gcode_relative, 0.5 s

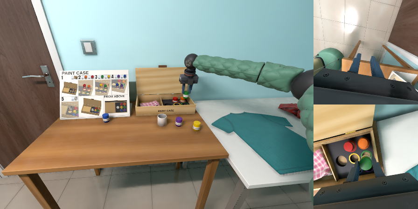R 902 -421 921, 17 -3 -98, -16 -99 0, 35. L 741 564 963, 0 1 -100, 98 -19 0, 29. Base. Camera 150 -21 1243, 86 -22 -45, -24 -97 0

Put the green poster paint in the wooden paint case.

T1 G91 G1 X0.4 Y2.0 Z-50.2 A0.0 B0.0 C0.0 S31.0
